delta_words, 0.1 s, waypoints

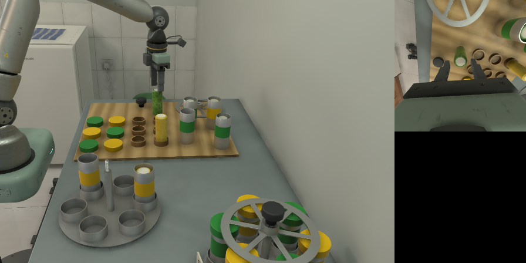R -118 442 1170, 0 100 0, 47 0 -88, 50. Base. Camera 1414, 2 47 88, 100 -5 0

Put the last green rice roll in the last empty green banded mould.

R down 19 tipaway 0
